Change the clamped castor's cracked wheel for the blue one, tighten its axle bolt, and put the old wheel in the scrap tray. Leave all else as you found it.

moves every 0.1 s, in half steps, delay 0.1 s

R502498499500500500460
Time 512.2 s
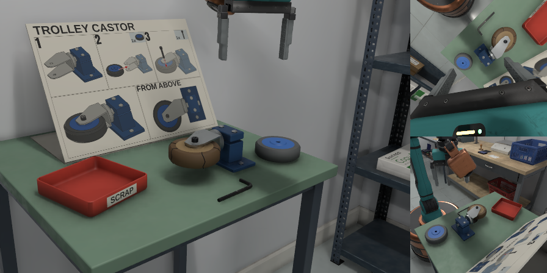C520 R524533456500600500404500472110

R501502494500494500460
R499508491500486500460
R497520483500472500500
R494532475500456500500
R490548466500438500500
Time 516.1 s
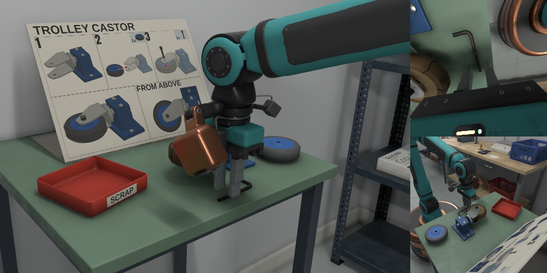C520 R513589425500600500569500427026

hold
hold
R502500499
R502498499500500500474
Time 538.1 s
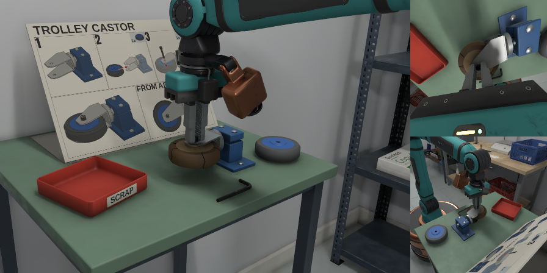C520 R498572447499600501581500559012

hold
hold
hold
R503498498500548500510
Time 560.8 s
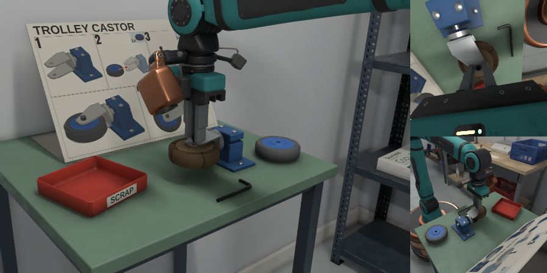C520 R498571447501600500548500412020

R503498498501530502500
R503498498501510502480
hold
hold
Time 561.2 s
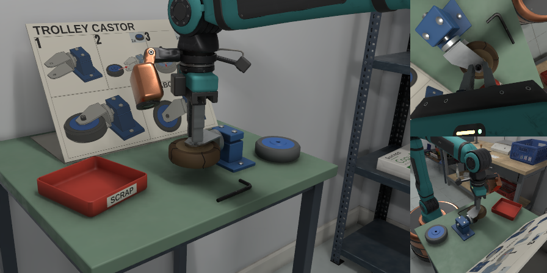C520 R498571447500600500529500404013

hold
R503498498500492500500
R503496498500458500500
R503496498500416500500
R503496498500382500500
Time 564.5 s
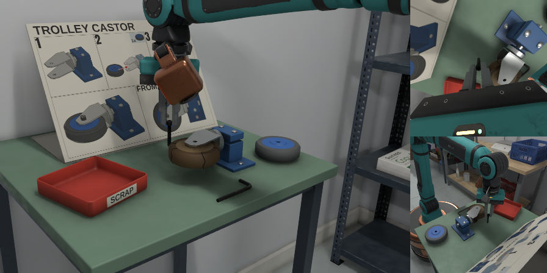C520 R484571464500600500600500490012

R501540502500504500500
hold
R502512499
hold
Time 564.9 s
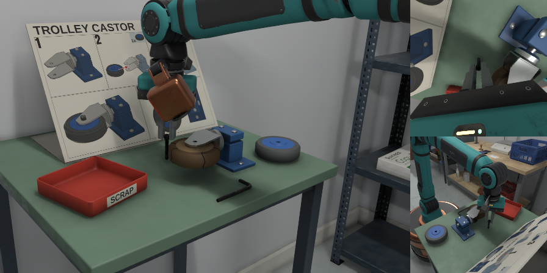C520 R484578465500600500599500486012

R502500499500500500512
hold
hold
hold
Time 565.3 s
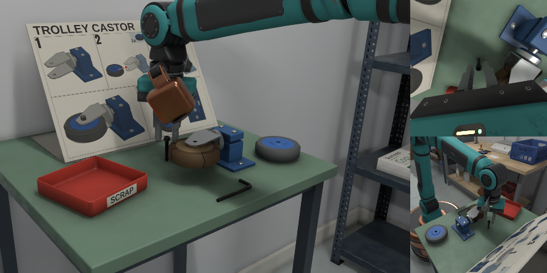C520 R483579465500600500599500486024

hold
hold
hold
hold
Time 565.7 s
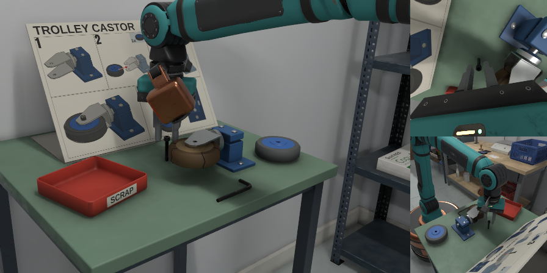C520 R484579465500600500599500486024

R503474498
R505452497500502500500
R510430489501510502500
R519424478500524500540
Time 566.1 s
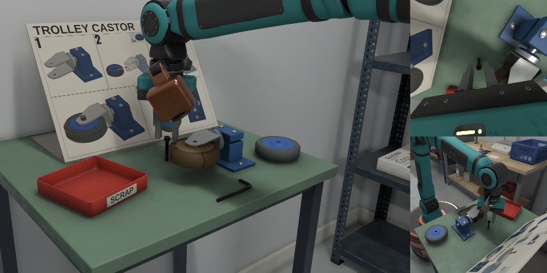C520 R484576465500600500599500485024

R534444460500544500540
R548470444500562500540
R557492433502574499540
R560506429500578500538
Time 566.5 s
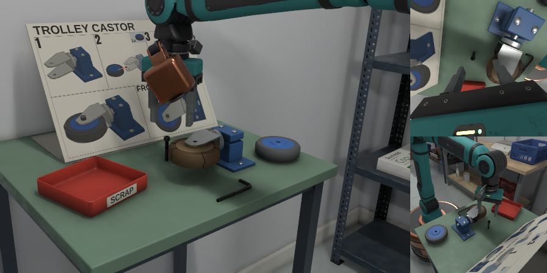C520 R488568460500600500593500464082

R556508434500572500500
R548508441500562500500
R538506455500548500500
R528504466500536500500
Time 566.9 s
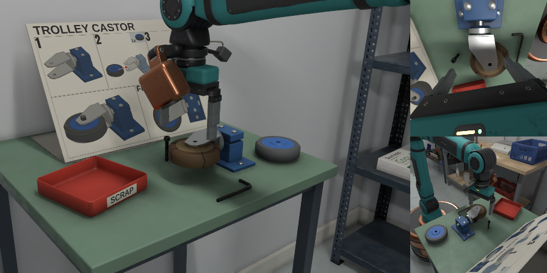C520 R496570450500600500574500433110

R519502478
hold
hold
hold
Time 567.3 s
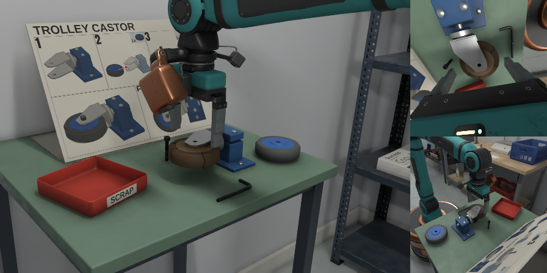C520 R498570447500600500566500425110

hold
R502520499
R502542499
R502560499
R502560499
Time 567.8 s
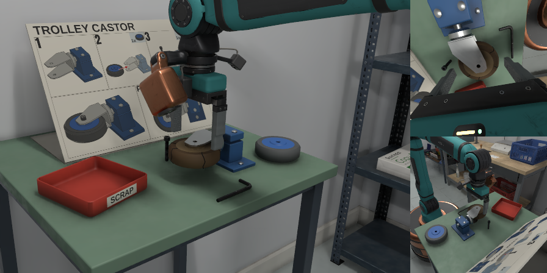C520 R499574447500600500566500425110

R502544499
hold
hold
R502500499501500502460
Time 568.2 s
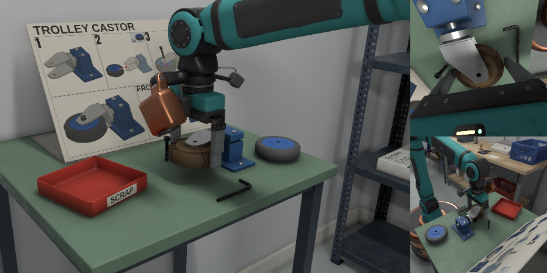C520 R498580447500600500566500425110

R503498498500500500460
R503498498500500500460
R503498498500500500490
R502498499500500500490
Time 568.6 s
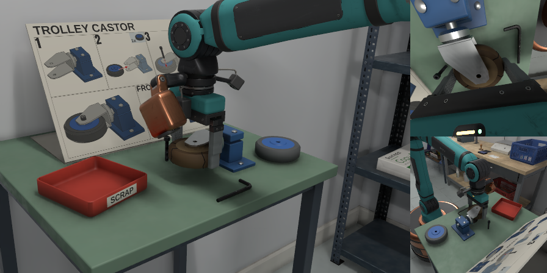C520 R498581447500600500566500425100

R502498499500500500490
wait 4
R489496486
R473496472
R449496452
R430496438
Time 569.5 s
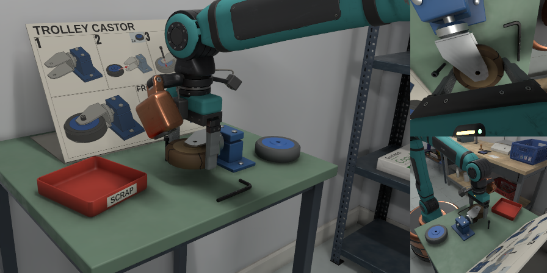C520 R495581444501600500566500425100

R421494434501490502500
R417494439499478503500
R417492451499458503500
R416494461498438501500
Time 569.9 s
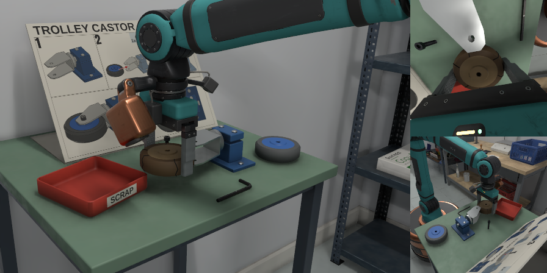C520 R485580436500600501570500428100

R408494466500420500500
R402492467500406500500
R400492468500400500500
R404490471500402500500
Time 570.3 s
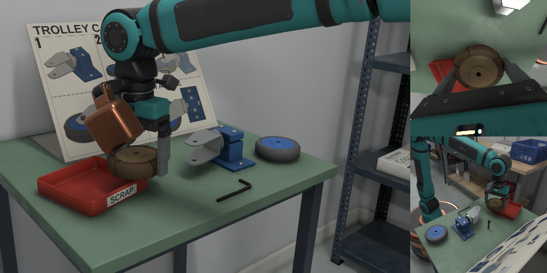C520 R471580431500600500592500461100

R415490473500414500500
R427492477498428501500
R444494483498444501500
R459494488498460501500
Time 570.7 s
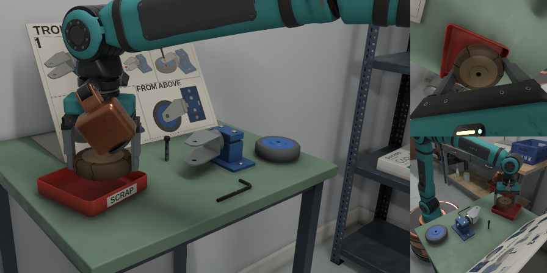C520 R458579428500600500600500505100

R476496492500476500500
hold
hold
R502496499501498502500
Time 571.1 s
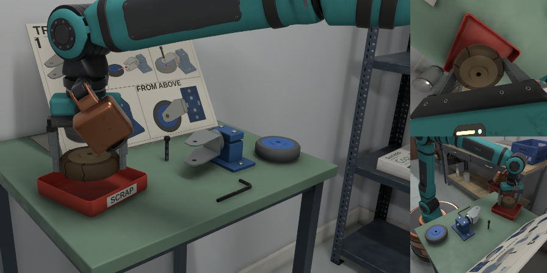C520 R453579426500600500598500518100

hold
hold
hold
R505510504
R507524507
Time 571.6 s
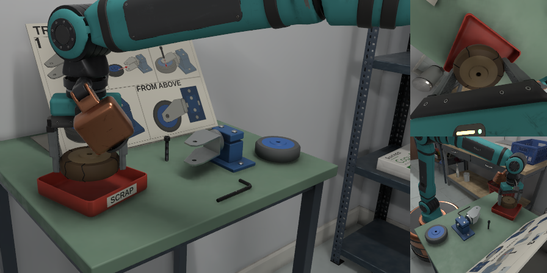C520 R453579426500600500598500519100

R507538507
R508542505
R506538501
R504532500
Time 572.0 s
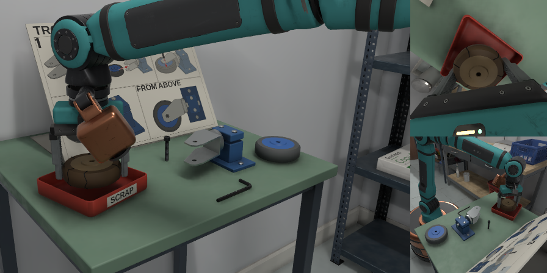C520 R454585428500600500598500519100

hold
R502510499500500500510
hold
hold
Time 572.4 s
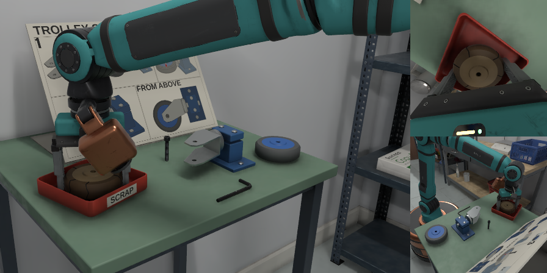C520 R454588428500600500598500519102

hold
hold
hold
R502472499
R504442500500502500500
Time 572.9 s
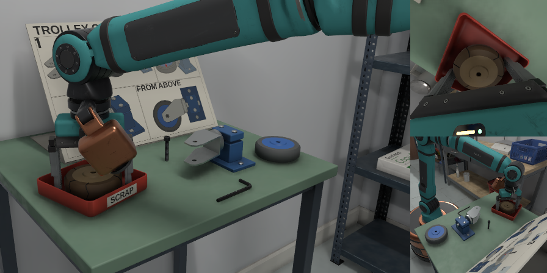C520 R454589428500600500598500519110

R512400504500504500500
R529376512500510500500
R565388535500520500500
R602420557500532500500
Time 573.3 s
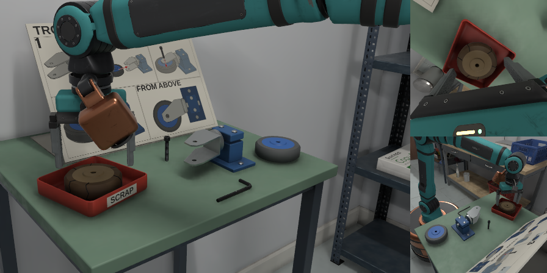C520 R456576429500600500599500517110

R631456573500542500500
R648478582500548500500
R655488585500552500500
R656492586500552500500
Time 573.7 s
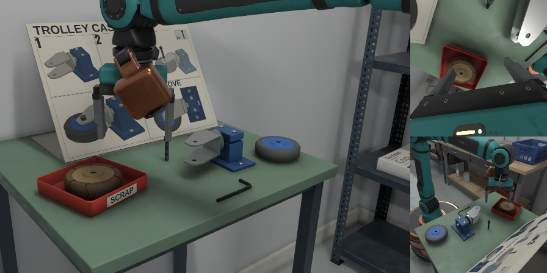C520 R477568441500600500600500493110

R656494586502552499500
R657494585502552499500
R659494587502552499500
R659494587502552499500
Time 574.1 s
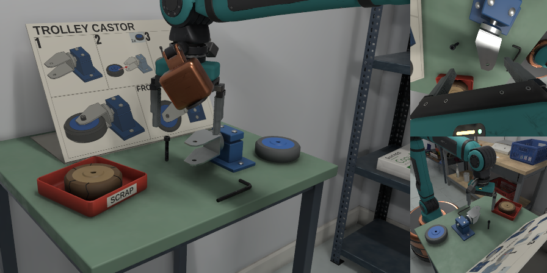C520 R500567453499600500594500467110

R657494588502550499500
R657494588502550499500
R659494587501552497500
R656498586502550499500
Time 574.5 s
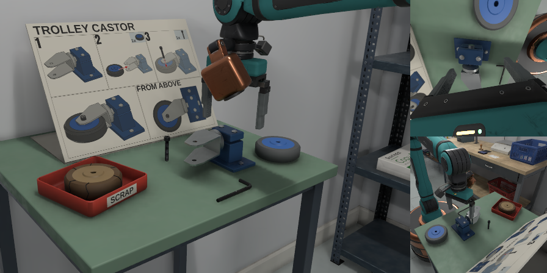C520 R523567466499600500583500444110

R643520578502546499500
R622546567502540499500
R584566547
R548572527501516497500
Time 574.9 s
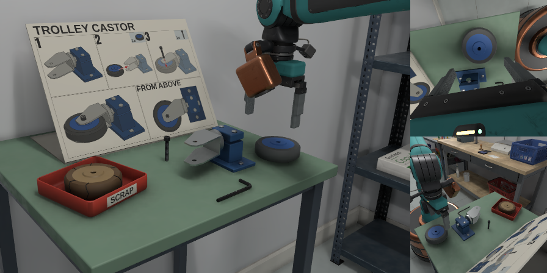C520 R542572477499600500568500427110

R521556511
hold
hold
hold
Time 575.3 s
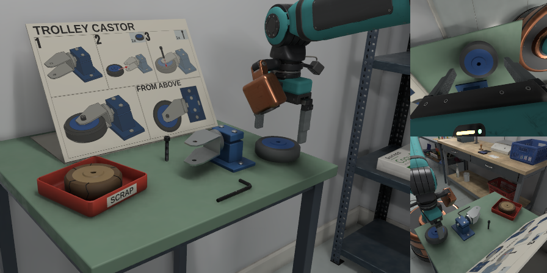C520 R544579478500600500566500425110

hold
hold
R499520498
R499542498
R499560498
